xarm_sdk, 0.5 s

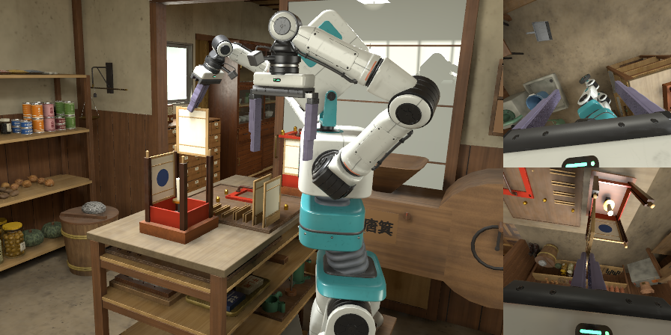R 561 -245 454, 47 -18 -87, 36 93 0, 5. L 180 400 431, 0 0 -100, 87 -50 0, 128. Base. Camera 111 1350 604, 13 -97 -22, -99 -14 3
right.set_servo_cartesian([561.1, -245.3, 454.3, -180.0, 30.1, 159.1])
right.set_gripper_position(34)
left.set_servo_cartesian([179.6, 399.6, 430.9, 179.9, 0.2, 59.9])
left.set_gripper_position(850)
base.move(0.0, 0.0, 0.0)

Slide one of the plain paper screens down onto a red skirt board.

right.set_servo_cartesian([561.2, -245.2, 397.2, -180.0, 30.1, 159.1])
right.set_gripper_position(36)
